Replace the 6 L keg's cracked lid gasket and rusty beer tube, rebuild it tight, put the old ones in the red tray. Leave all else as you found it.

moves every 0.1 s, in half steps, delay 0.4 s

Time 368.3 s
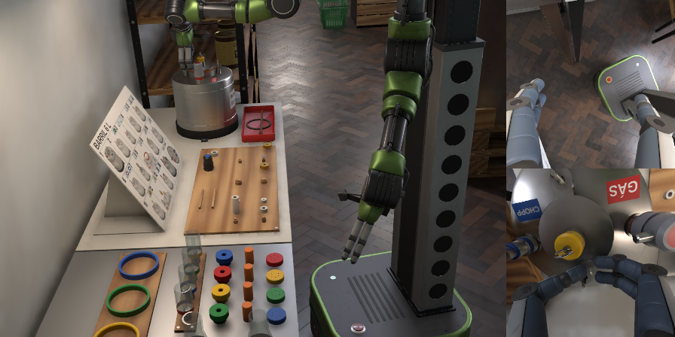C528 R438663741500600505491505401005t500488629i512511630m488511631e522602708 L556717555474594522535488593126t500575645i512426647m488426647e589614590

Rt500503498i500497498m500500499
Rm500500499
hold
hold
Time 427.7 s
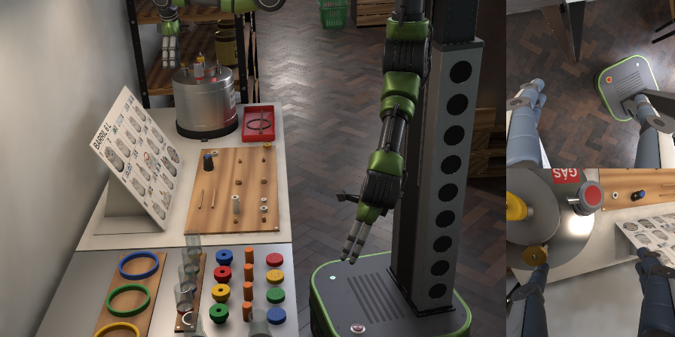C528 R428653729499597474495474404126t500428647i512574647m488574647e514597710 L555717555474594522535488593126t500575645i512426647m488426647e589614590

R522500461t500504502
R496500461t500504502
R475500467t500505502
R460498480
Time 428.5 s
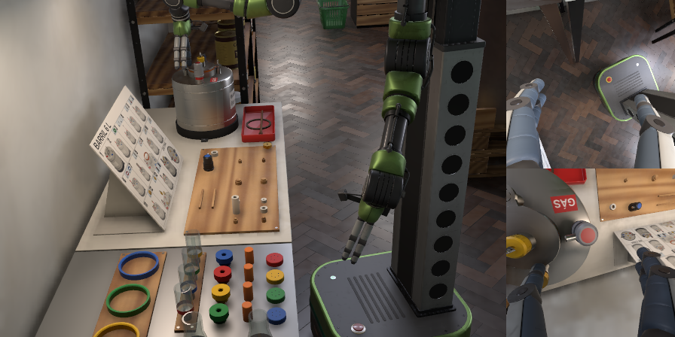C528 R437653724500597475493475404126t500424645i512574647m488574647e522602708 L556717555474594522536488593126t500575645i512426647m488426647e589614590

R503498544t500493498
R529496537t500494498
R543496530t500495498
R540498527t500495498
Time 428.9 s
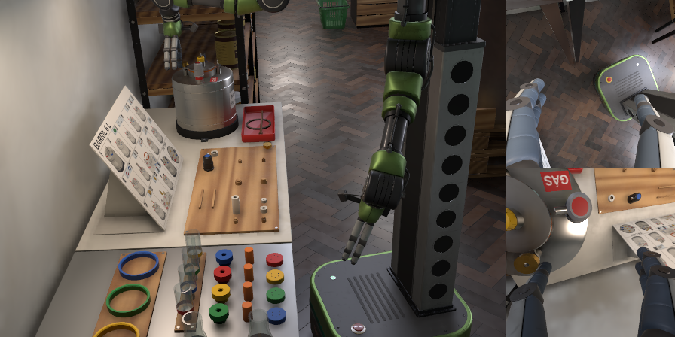C528 R428653725499597474494474404126t500430647i512574647m488574647e513596709 L555717555474594522535488593126t500575645i512426647m488426647e589614590

R527498524t500499499
R510498519t500501500
Rt500502501
Rt500502501
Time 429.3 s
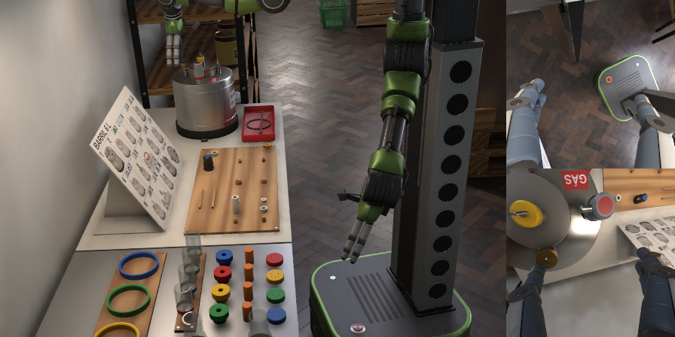C528 R431653731499597474496474404126t500422644i512574647m488574647e516598711 L556717556474594522535488593126t500575645i512426647m488426647e589614591

hold
hold
R507466498502498501500t500502501i500498500m500498500
R515436494502494501500t500511500i500490500m500490500
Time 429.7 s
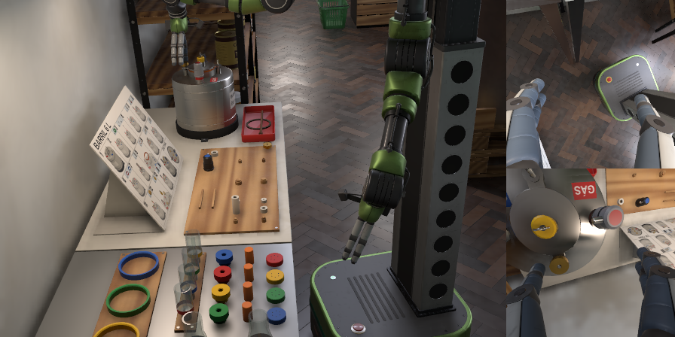C528 R434653734499597474495474404126t500424645i512574647m488574647e518599712 L556717555474594522535488593126t500575645i512426647m488426647e589614590

R539416480503488503500t500512500i500489500m500488500
R569422463504482501500t500511499i500489499m500490499
R597448447504478501500t500511499i500490499m500490499
R614472438504476501500t500512500i500489500m500489500
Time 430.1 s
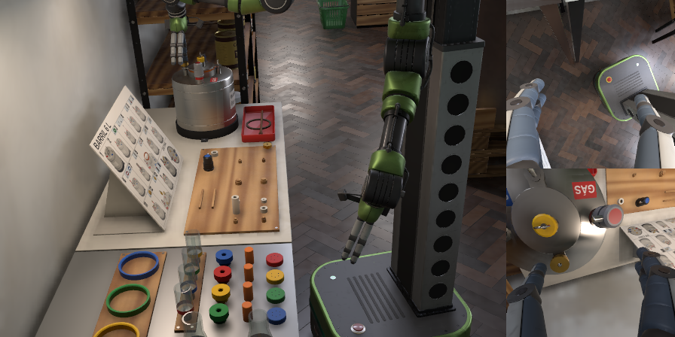C528 R434649734499597475496475403126t500427646i512570647m488571647e518599712 L556717555474594522535488593126t500575645i512426647m488426647e589614590

R623494435504476501500t500512500i500488500m500488500
R624506433506476502500t500513500i500488500m500488500
R622516432507474501500t500512500i500488500m500488500
R621524433507474501500t500512500i500488500m500488500
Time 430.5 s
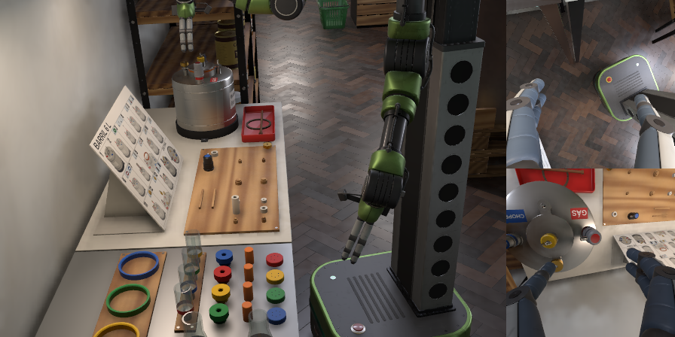C528 R446639727500597477507477403096t500443645i512556646m488556647e529606708 L556717555474594522535488593126t500575645i512426647m488426647e589614590

R617538432506474499500t500512500i500488500m500488500
R611550433504474501500t500511500i500488500m500488500
R603568434504472501500t500504500i500497500m500497500
R594580438506472502500t500502500i500498500m500498500
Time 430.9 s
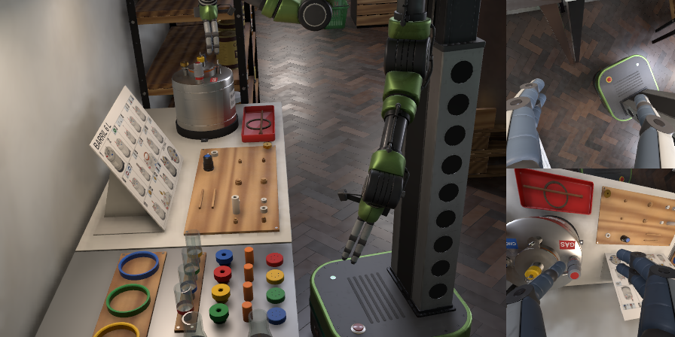C528 R466641716502598481521481404068t500458645i512542647m488542647e550613702 L556717555474594522535488593126t500575645i512426647m488426647e589614590

R584594442506472502500t500503500i500497500m500497500
R573604446506474502500t500509498i500493499m500493499
R562614450506474502500t500502500i500498500m500498500
R553618453506476502500t500507499i500494499m500494499
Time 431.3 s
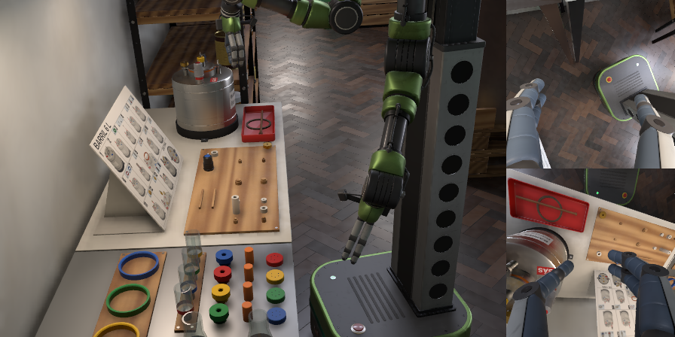C528 R483651705504599485535485408051t500466645i512534647m488534647e571614700 L556717555474594522535488593126t500575645i512426647m488426647e589614590

R547622455504476501500t500497501i500501500m500501500
R543624460503478503500
R537628463503478503500
R532630470503482503500
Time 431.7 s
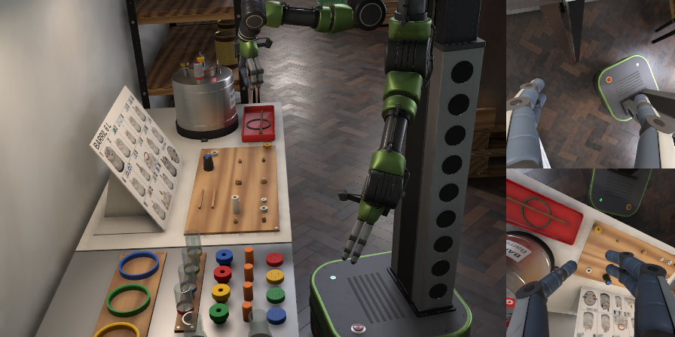C528 R494669696505599490549489413041t500471645i512529646m488530646e585613704 L556717555474594522535488593126t500575645i512426647m488426647e589614590

R526622477503484503500
R517608485502488501500
R509584492502492501500
R504562498
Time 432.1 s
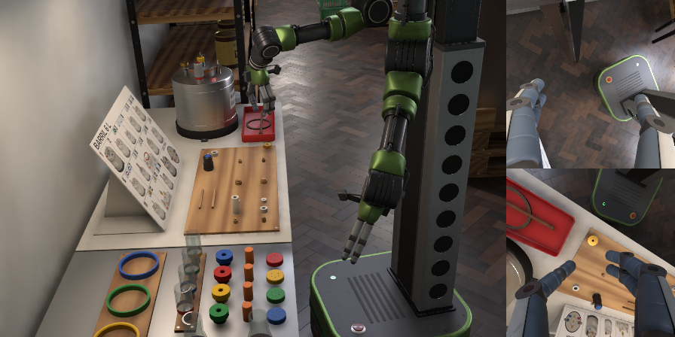C528 R500690690505600493559492420044t500469645i512530646m488530646e587612707 L556717555474594522535488593126t500575645i512426647m488426647e589614590

R503536500
hold
hold
hold
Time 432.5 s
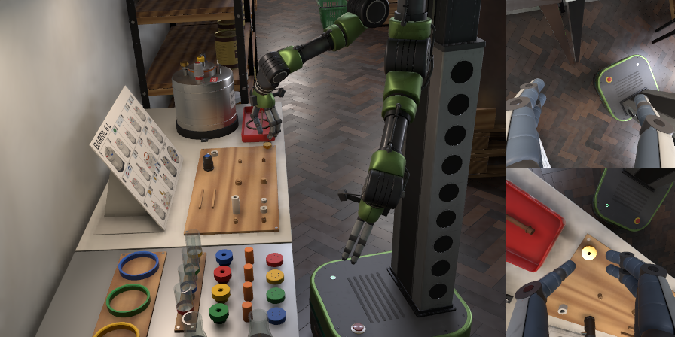C528 R502704688505600495563493423044t500469645i512530646m488530646e585613707 L556717555474594522535488593126t500575645i512426647m488426647e589614590

R502498501500498500500
hold
hold
hold
R500514503
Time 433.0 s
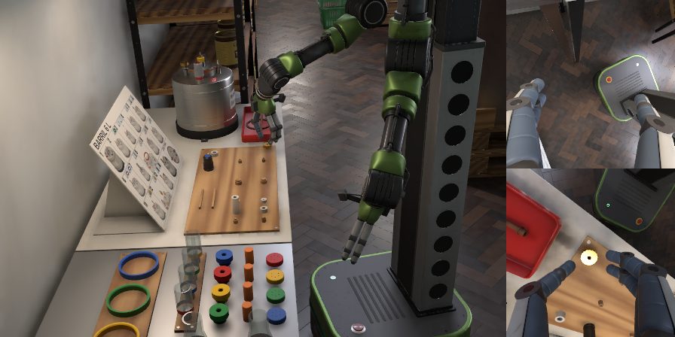C528 R502708688504600495564493423044t500469645i512530646m488530646e583613706 L556717555474594522535488593126t500575645i512426647m488426647e589614590

R501528506
R501534506
R500530503
hold
hold
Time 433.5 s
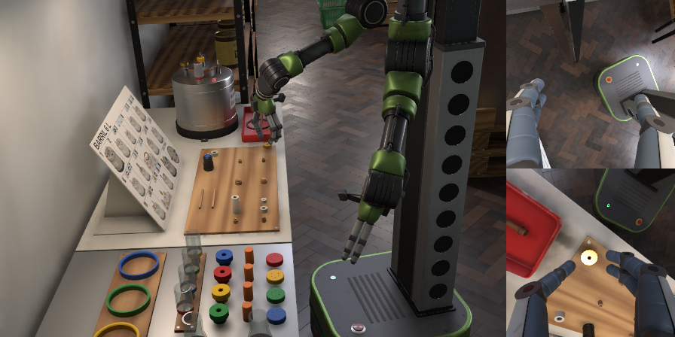C528 R502708688505600495564493424044t500469645i512530646m488530646e583613706 L556717555474594522535488593126t500575645i512426647m488426647e589614590

hold
hold
R502500501t500504500i500497500m500497500
Rt500505500i500496500m500496500
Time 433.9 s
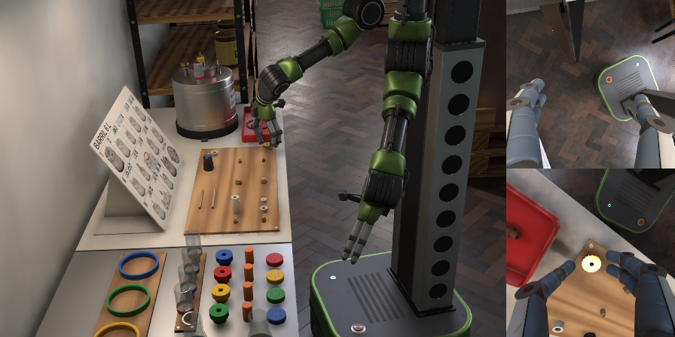C528 R502713689505600495564493424044t500469645i512530646m488530646e581614705 L556717555474594522535488593126t500575645i512426647m488426647e589614590

Rt500505500m500496500
Rt500505500i500496500m500496500
Rt500505500i500496500m500496500
Rt500505500i500496500m500496500
Rt500505500i500496500m500496500
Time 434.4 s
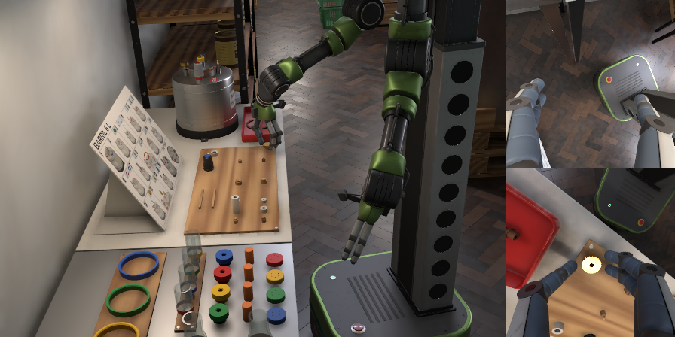C528 R502713689505600495564493424037t500473645i512527646m488527646e581614705 L556717555474594522535488593126t500575645i512426647m488426647e589614590

Rt500505500i500496500m500496500
Rt500505500i500496500m500496500
Rt500505500i500496500m500496500
Rt500501500i500496501m500496501
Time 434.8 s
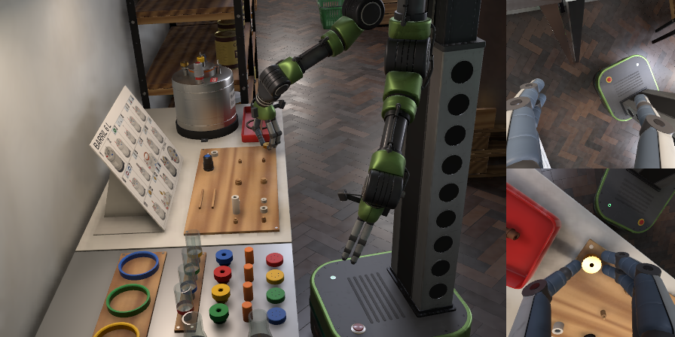C528 R502713689505600495564493424027t500479645i512523646m488523646e581614705 L556717555474594522535488593126t500575645i512426647m488426647e589614590

Rt500502499i500499500m500499500
Rt500508497i500496498m500496498
Rt500513495i500492497m500492497
Rt500514494i500490496m500490496
Rt500513495m500489497
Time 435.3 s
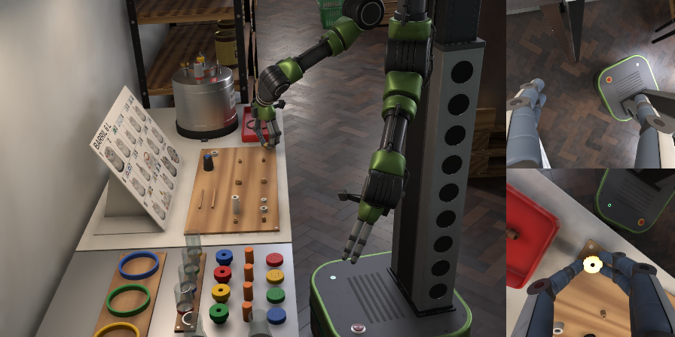C528 R502713689505600495564493424020t500482646i512519647m488519647e581614705 L556717555474594522535488593126t500575645i512426647m488426647e589614590

Ri500489496
hold
hold
R502494501
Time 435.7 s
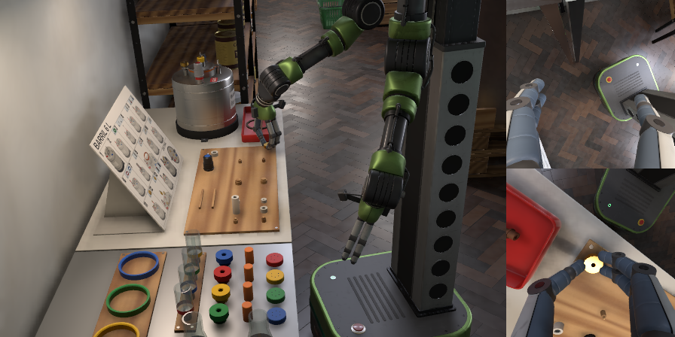C528 R502713689505600495564493424017t500485645i512519646m488519646e581614705 L556717555474594522535488593126t500575645i512426647m488426647e589614590

R502488501
R502476501
R502462501
R502440501
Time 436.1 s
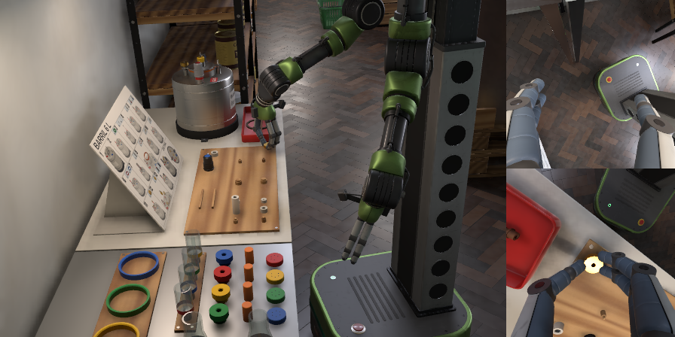C528 R502713689505600495564493424017t500485645i512519646m488519646e581614705 L556717555474594522535488593126t500575645i512426647m488426647e589614590

R499418502
R494394508
R487378516
R478370524500498500500
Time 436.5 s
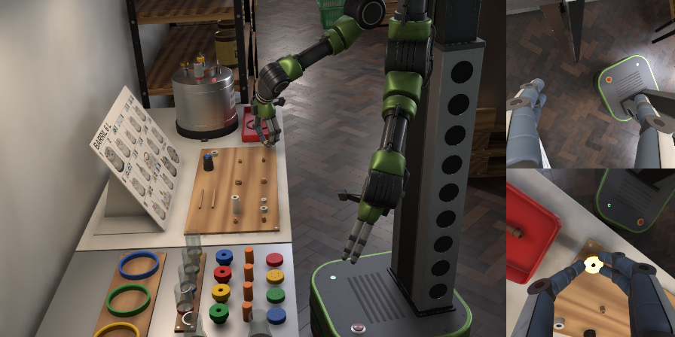C528 R502709689505600495564493424017t500485645i512519646m488519646e583613706 L556717555474594522535488593126t500575645i512426647m488426647e589614590

R473370530
R465372536500496500500
R460374540
R456376544
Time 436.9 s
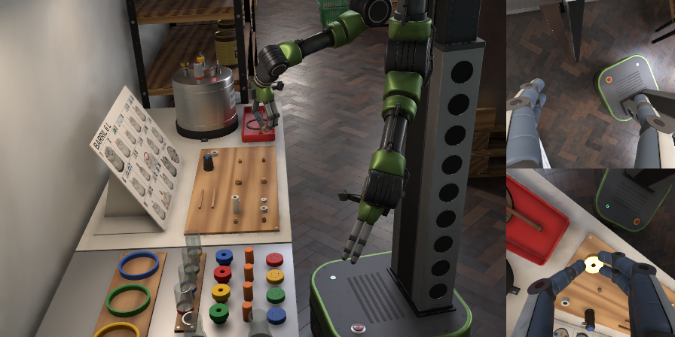C528 R501692690504600495564493424017t500485645i512519646m488519646e588612707 L556717555474594522535488593126t500575645i512426647m488426647e589614590

R455378549500498500500
R452384556500496500500
R448390564
R444400575500496500500
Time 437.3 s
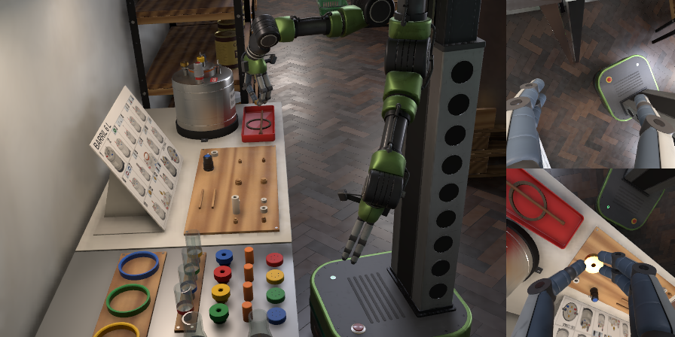C528 R495671696504600494566493425017t500485645i512519646m488519646e587612704 L556717555474594522535488593126t500575645i512426647m488426647e589614590

R442410587
R439428597503496500500
R436444608503496500500t500511496i500490497m500489496
R435462615502496501500
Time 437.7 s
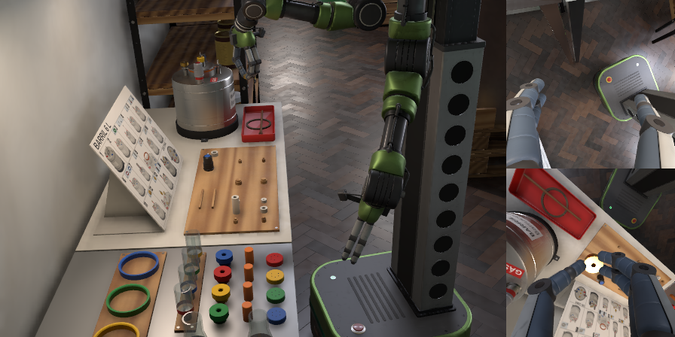C528 R487653705505600494567493426017t500485645i512519646m488519646e578614701 L556717555474594522535488593126t500575645i512426647m488426647e589614590

R437476619502496501500
R437496619
R442518613502496501500
R455544587
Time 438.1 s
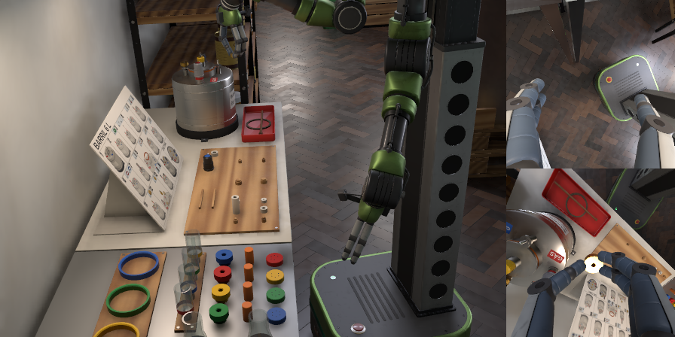C528 R476641720505600495568493427017t500485645i512519646m488519646e564614701 L556717555474594522535488593126t500575645i512426647m488426647e589614590

R471562559
R487562528
R497548510
R502528501
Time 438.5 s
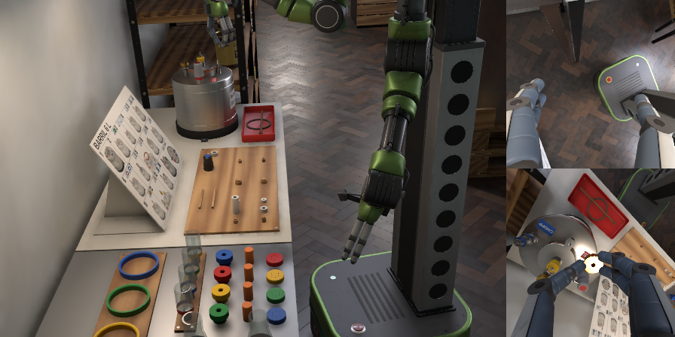C528 R467641737505600495570493429017t500485645i512518646m488519646e554613705 L556717555474594522535488593126t500575645i512426647m488426647e589614590

hold
hold
hold
hold
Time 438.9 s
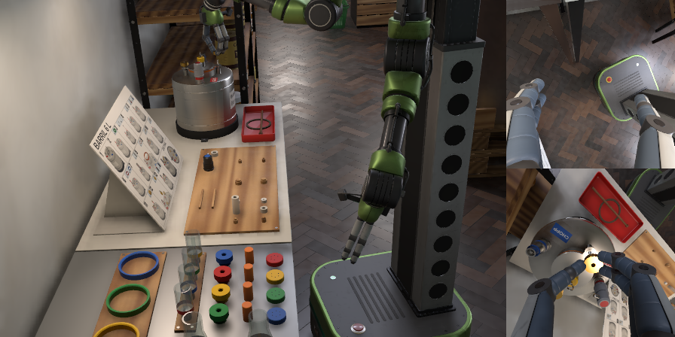C528 R463650745505600495570493429017t500485645i512518646m488519646e552613706 L556717555474594522535488593126t500575645i512426647m488426647e589614590

hold
hold
R503500500
R502502501
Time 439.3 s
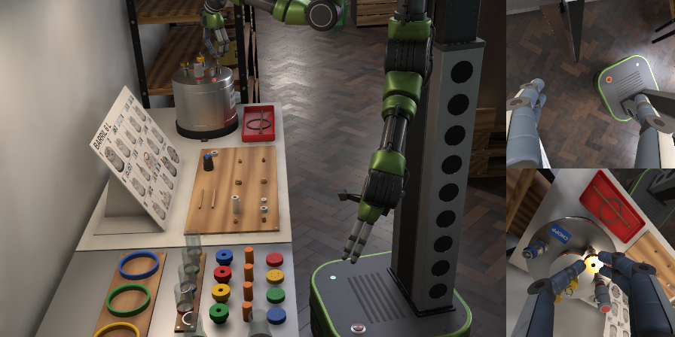C528 R463652745504600495570493429017t500485645i512518646m488519646e552613706 L556717555474594522535488593126t500575645i512426647m488426647e589614590

R500506503
R500510503
R500512503
R502512501
R503514500
R503514500
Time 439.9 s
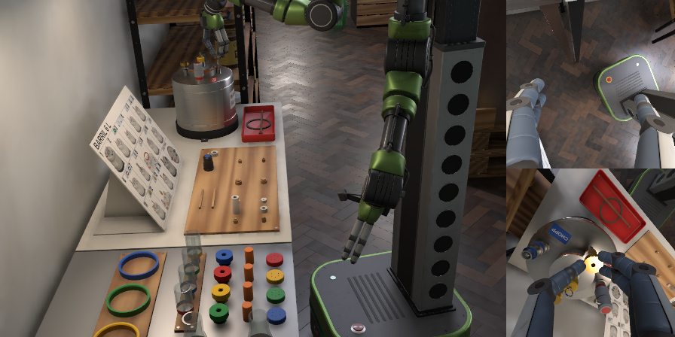C528 R463652745505600495570493429017t500485645i512518646m488519646e552613706 L556717555474594522535488593126t500575645i512426647m488426647e589614590

R503514500
hold
hold
hold
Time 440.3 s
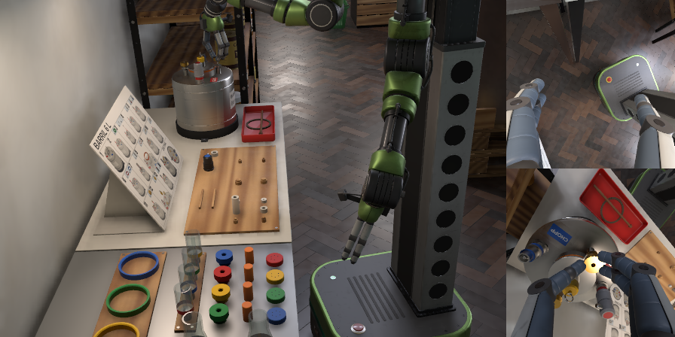C528 R462655745504600495570493429017t500485645i512518646m488519646e552613706 L556717555474594522535488593126t500575645i512426647m488426647e589614590

hold
R504500501500530500500
R504500501498562499500
R506500502498588499500
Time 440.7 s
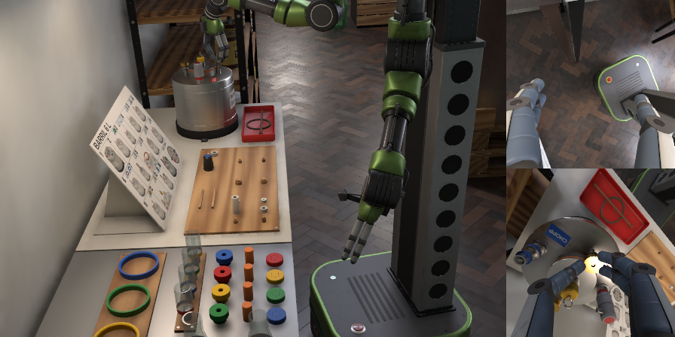C528 R462656745505600495570493429017t500485645i512518646m488518646e553613706 L556717555474594522535488593126t500575645i512426647m488426647e589614590

R506500502500598500500
R507498501500600500500
R506498499500600500500t500511496m500488495
R506498499500600500500
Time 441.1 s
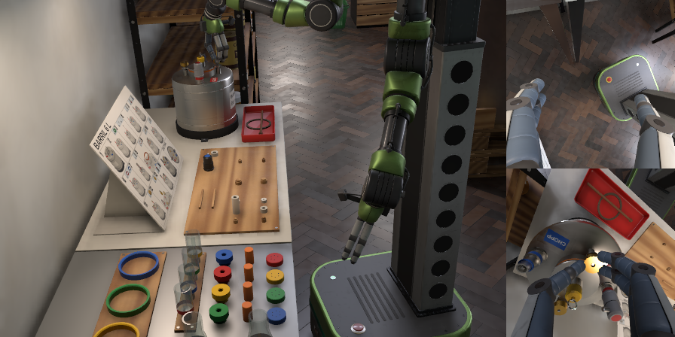C528 R463657745503600494550493414017t500485645i512518646m488518646e551613706 L556717555474594522535488593126t500575645i512426647m488426647e589614590

R506498499500596500500
R504498501501570498500
hold
hold
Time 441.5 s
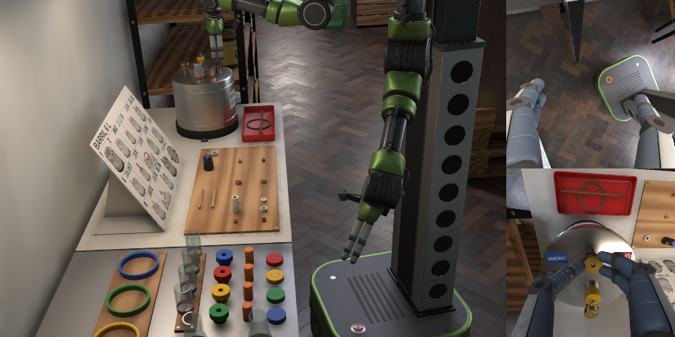C528 R463657745499600493496493400017t500484645i512518646m488518646e545611707 L556717555474594522535488593126t500575645i512426647m488426647e589614590

hold
hold
R502498501499500502500t500508498i500492498m500491497
Rt500503499i500497499m500497499
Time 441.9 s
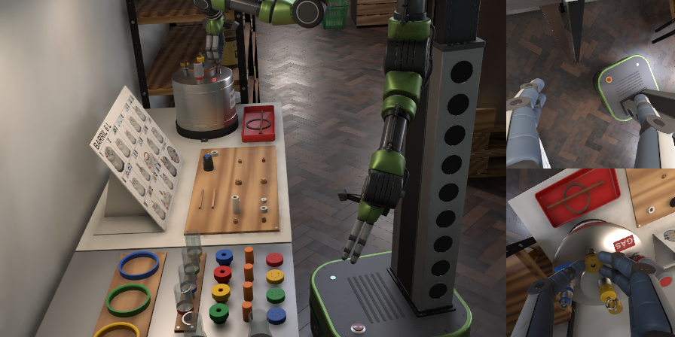C528 R463657745498600494467494406017t500485645i512518646m488518646e542610708 L556717555474594522535488593126t500575645i512426647m488426647e589614590

Rt500499500i500501500m500501500
Rt500498500i500502500m500502500
Rt500497500i500503500m500503500
Rt500496500i500504500m500504500
Rt500486500i500510500m500511500
Rt500479500i500519500m500518500
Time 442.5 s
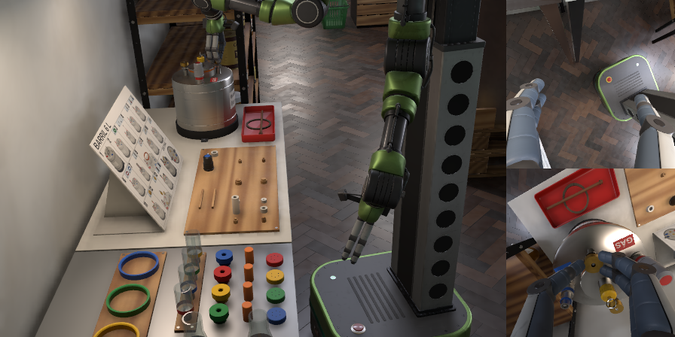C528 R463656745497600494466493406021t500483645i512520646m488521646e541610708 L556717555474594522535488593126t500575645i512426647m488426647e589614590

Rt500479501i500521501m500524500
Rt500474500i500524500m500529500
Rt500473500i500526500m500528500
R503498497t500468499i500530499m500525500
R502496488494492501500t500478500
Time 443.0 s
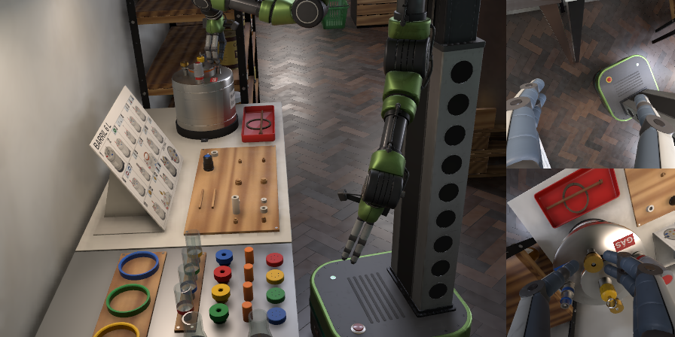C528 R463656745497600493466493406042t500471645i512529647m488530647e541610708 L556717555474594522535488593126t500575645i512426647m488426647e589614590

R500492477490484502500i500512499
R500488469485476503500t500496500i500504500m500505500
R500484462482470503500
R499484460479468504500i500501500m500502500
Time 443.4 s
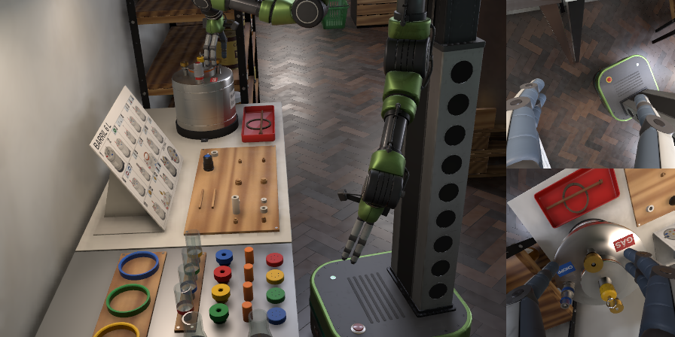C528 R463656745497600493466493406116t500433646i512566648m488567647e541610708 L556717555474594522535488593126t500575645i512426647m488426647e589614590

R499484460481470505500
R499486466483474505500
R500488472486480504500
R500492472
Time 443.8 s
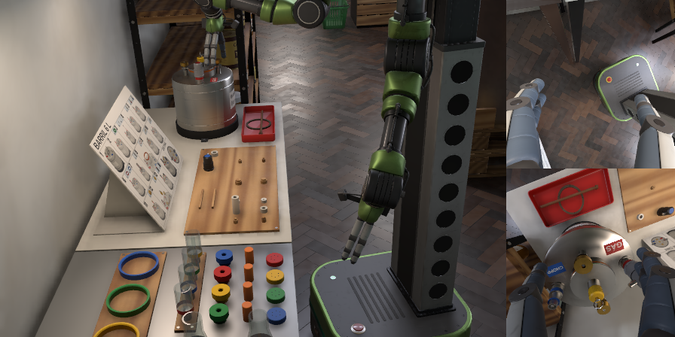C528 R463655740497599485479485403126t500425646i512574647m488574647e543611708 L556717555474594522535488593126t500575645i512426647m488426647e589614590

R504496470494494501500
R517498470
R530500473
R532500467
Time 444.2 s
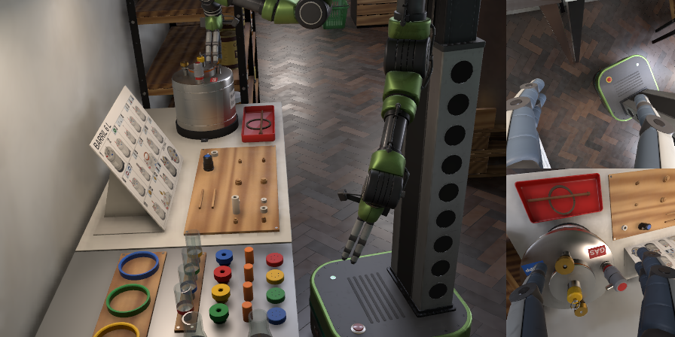C528 R463653734498597476492476403126t500425646i512574647m488574647e544611707 L556717555474594522535488593126t500575645i512426647m488426647e589614590

R523500462
R502498460t500505502
R482500465t500506502
R461500476t500506502
